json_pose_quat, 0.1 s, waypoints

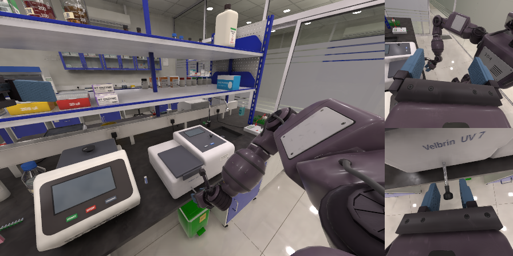R 511 -332 839, 73 -1 -68, 0 -100 1, 42. L 508 51 1348, -42 -90 -7, -91 42 -2, 94. Camera 176 -54 1386, 74 -53 -40, -58 -81 0
{"right": {"position": [0.511, -0.332, 0.839], "rotation": [0.005, 0.918, 0.000, 0.397], "gripper": 0.042}, "left": {"position": [0.508, 0.051, 1.348], "rotation": [0.572, 0.385, -0.620, 0.375], "gripper": 0.094}}

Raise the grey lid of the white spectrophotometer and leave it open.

{"right": {"position": [0.532, -0.336, 0.877], "rotation": [0.005, 0.918, 0.000, 0.396]}, "left": {"position": [0.509, 0.051, 1.349], "rotation": [0.570, 0.386, -0.621, 0.375]}}
